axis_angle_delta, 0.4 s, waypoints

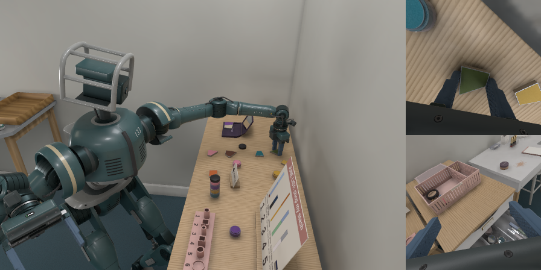R 376 -398 273, 88 -7 -46, -8 -100 0, 110. L 402 680 17, 0 0 -100, 83 -56 0, 43. Base. Camera 908 -534 831, -55 67 -50, 78 63 -1

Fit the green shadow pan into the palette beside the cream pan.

left position: 0.0 0.0 0.9; gripper: 3.9
